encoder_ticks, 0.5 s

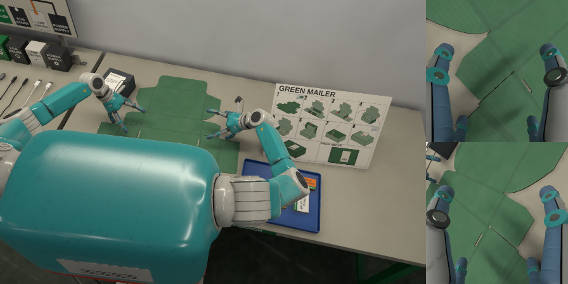R joints 28 34 -28 74 -95 56 -61, 537 -202 916, 31 70 -64, -26 -59 -77, 126, tips 0 -73 123, 72 0 123, 0 72 123, -72 0 123. L joints 46 30 -45 62 -103 67 -59, 543 167 895, 7 -46 -88, 12 -88 47, 126, tips 0 73 123, 73 0 123, 0 -72 124, -73 0 123. Torso joints 589. Base. Camera -296 -197 1983, 57 1 -82, 10 -99 6
2370,2438,1732,2886,969,2681,1354,126,0,-73,123,72,0,123,0,72,123,-72,0,123,2570,2389,1535,2753,871,2809,1379,126,0,73,123,73,0,123,0,-72,124,-73,0,123,589,0,0,2048

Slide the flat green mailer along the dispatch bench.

2365,2447,1722,2891,1026,2755,1258,126,0,-73,123,72,0,123,0,81,119,-72,0,123,2515,2438,1533,2873,857,2800,1437,126,0,73,123,73,0,123,0,-74,123,-73,0,123,589,0,0,2048
